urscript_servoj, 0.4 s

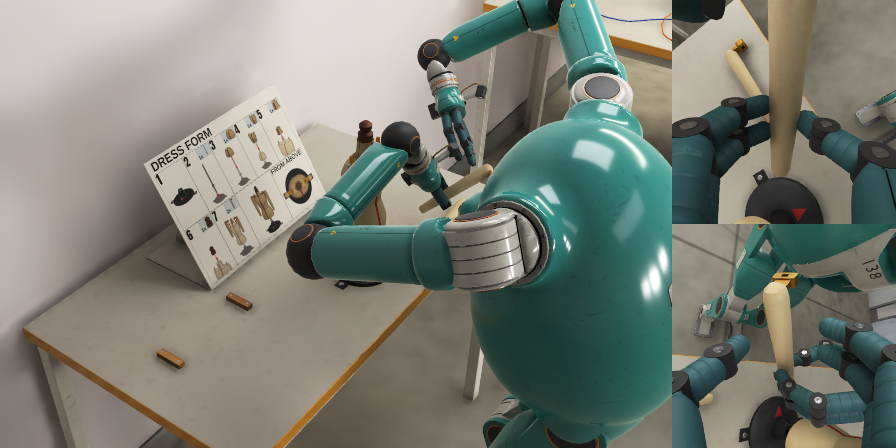R joints 107 85 -107 104 -29 87 94, 312 -252 965, -64 49 -59, -4 75 66, 53, tips 0 -36 145, 12 35 147, -12 34 147. L joints 80 20 -60 106 -107 70 -127, 327 -183 897, -14 -57 -81, -78 57 -27, 16, tips 0 17 144, 12 -17 146, -12 -16 146. Torso joints 448. Base. Camera -303 1136 1915, 45 -66 -60, -83 -56 0
servoj([1.8627, 1.4863, -1.8760, 1.8144, -0.5106, 1.5134, 1.6442]) # right
rq_move(148) # right
set_thumb([0.000, -0.036, 0.145]) # right
set_index([0.012, 0.035, 0.147]) # right
set_middle([-0.012, 0.034, 0.147]) # right
servoj([1.3960, 0.3508, -1.0559, 1.8416, -1.8605, 1.2180, -2.2161]) # left
rq_move(222) # left
set_thumb([0.000, 0.017, 0.144]) # left
set_index([0.012, -0.017, 0.146]) # left
set_middle([-0.012, -0.016, 0.146]) # left
set_torso([0.448])
set_base([0.000, 0.000, 0.0000])

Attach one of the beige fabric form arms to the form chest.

servoj([1.8376, 1.5147, -1.9142, 1.9150, -0.5251, 1.3987, 1.5941]) # right
rq_move(177) # right
set_thumb([0.000, -0.028, 0.145]) # right
set_index([0.012, 0.027, 0.147]) # right
set_middle([-0.012, 0.027, 0.147]) # right
servoj([1.3963, 0.3510, -1.0555, 1.8421, -1.8604, 1.2184, -2.2151]) # left
rq_move(252) # left
set_thumb([0.000, -0.004, 0.135]) # left
set_index([0.012, 0.000, 0.140]) # left
set_middle([-0.012, 0.000, 0.140]) # left
